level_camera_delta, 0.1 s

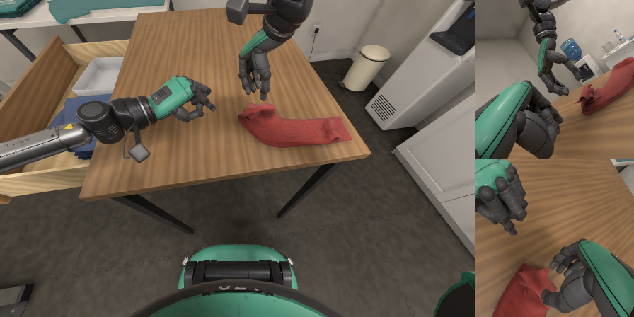R 46 270 352, 14 97 -21, -55 26 79, 37, tips 15 21 124, 21 72 126, 4 73 125, -13 73 122, -27 74 110. L -68 295 323, 58 70 41, -57 71 -41, 0, tips 21 -44 81, 17 -48 125, 6 -44 74, -10 -40 66, -22 -39 60. Base. Head 0 46. Camera 1186, 0 86 51, 100 0 0

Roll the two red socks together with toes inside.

R495501506490500492500t500500500l500500500 L500500500t500500500i500500500m500501500r500500500l500500500 B500500500 E500499
